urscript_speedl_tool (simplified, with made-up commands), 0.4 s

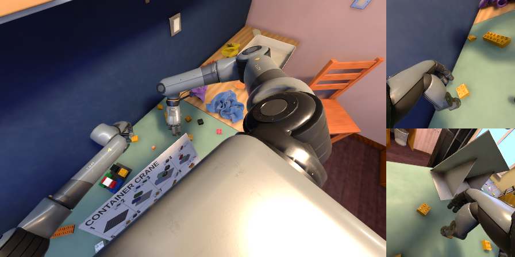R -83 646 386, 0 100 -1, -4 -1 -100, 49, tips 17 14 124, 27 80 125, 6 80 125, -13 40 66. L -346 667 352, 2 100 -2, 23 -2 -97, 50, tips 17 -13 124, 27 -80 125, 6 -80 124, -13 -40 67. Base. Camera 737, 0 86 51, 100 0 0

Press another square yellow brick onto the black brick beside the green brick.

right: speedl(in_tool([0.000, 0.000, 0.000, 0.00, 0.00, 0.00]), a=5)
right: rq_move(124)
right: set_thumb([0.000, 0.000, 0.000])
right: set_index([0.000, 0.000, 0.000])
right: set_middle([0.000, 0.000, 0.000])
right: set_ring([0.000, 0.000, 0.000])
left: speedl(in_tool([0.020, -0.019, -0.003, 0.02, -0.02, -0.02]), a=5)
left: rq_move(122)
left: set_thumb([0.000, 0.000, 0.000])
left: set_index([0.000, 0.000, 0.000])
left: set_middle([0.000, 0.000, 0.000])
left: set_ring([0.000, 0.000, 0.000])
set_base([0.000, 0.000, 0.000])
